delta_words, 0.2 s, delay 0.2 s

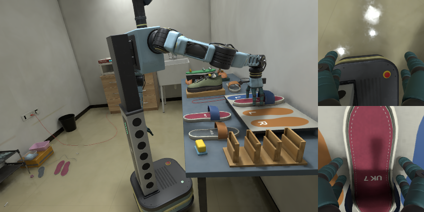R 505 404 936, 0 100 0, 14 0 99, 96, tips 19 -56 131, 19 56 131, -19 56 131, -19 -56 132. L -235 785 1308, 5 96 29, 93 -14 33, 112, tips 19 66 131, 19 -66 131, -19 -66 131, -19 66 131. Base. Camera 1281, -5 37 93, 99 14 0

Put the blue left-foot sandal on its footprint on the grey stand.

R left 23 up 77 near 1 tipaway 0 open 2t500499500i500501500m500501500r500499500 L right 0 tipaway 0 B500500500
